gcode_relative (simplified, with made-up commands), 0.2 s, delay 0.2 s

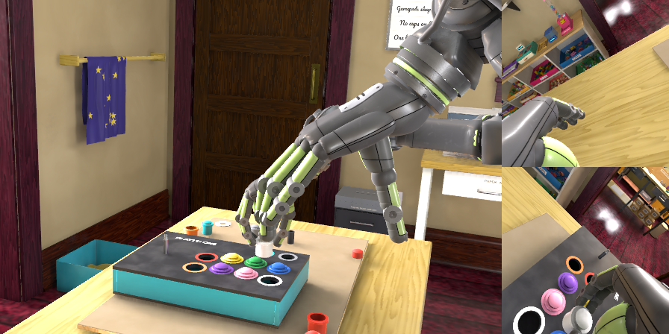R 500 -160 120, 0 0 -100, 100 -9 0, 26, tips 15 26 124, 24 67 125, 6 68 125, -10 43 56, -22 41 51. L 423 267 293, 0 0 -100, -100 0 0, 96, tips 15 12 123, 21 -106 124, 4 -106 125, -13 -107 122, -28 -104 102. Base. Camera 469 773 461, 6 -97 -23, -100 -8 5

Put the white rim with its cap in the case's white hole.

T1 G91 G1 X-3.5 Y10.8 Z-4.8 A-0.1 B0.1 C1.3 S11.7
T2 G91 G1 X-0.1 Y0.3 Z0.0
